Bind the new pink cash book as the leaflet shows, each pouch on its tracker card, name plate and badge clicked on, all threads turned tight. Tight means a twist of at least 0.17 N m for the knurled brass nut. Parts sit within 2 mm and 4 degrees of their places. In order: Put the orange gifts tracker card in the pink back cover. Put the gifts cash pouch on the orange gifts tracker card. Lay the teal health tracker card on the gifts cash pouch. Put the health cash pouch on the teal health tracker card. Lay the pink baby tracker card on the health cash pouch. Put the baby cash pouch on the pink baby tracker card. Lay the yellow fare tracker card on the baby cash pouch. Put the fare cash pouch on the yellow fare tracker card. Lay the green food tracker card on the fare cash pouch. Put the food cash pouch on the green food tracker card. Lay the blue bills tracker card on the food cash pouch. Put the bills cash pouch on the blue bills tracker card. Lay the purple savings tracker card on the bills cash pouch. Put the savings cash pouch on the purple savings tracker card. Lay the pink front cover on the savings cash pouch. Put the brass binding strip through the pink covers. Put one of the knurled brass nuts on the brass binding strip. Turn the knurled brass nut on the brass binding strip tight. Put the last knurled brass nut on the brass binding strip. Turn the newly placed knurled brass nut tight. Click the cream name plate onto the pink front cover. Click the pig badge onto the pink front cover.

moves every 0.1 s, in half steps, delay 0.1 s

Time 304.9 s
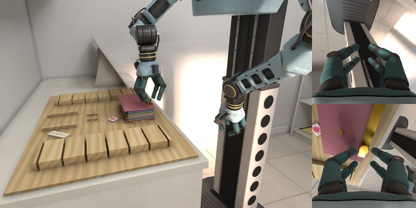C520 R492566441505600495582499557032t519476631i519524631m481523631r481477631e482504520 L567598438512588545438471573019t519518631i519482631m481482631r481518631e581504355

hold
hold
hold
Rt500505500i500495500m500495500r500505500
R500500502
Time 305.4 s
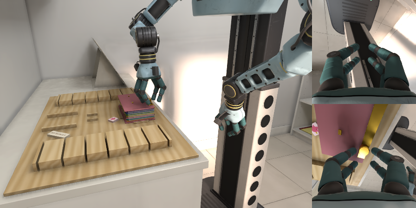C520 R492568441505600494582499557031t519476631i519524631m481523631r481477631e482505520 L567598438512588545438471573019t519518631i519482631m481482631r481518631e581504355

Ri500495500m500495500r500505500
Rt500504500i500495500m500495500r500505500
R502500502t500505500i500499500m500495500r500505500
Rt500499500m500495500r500505500
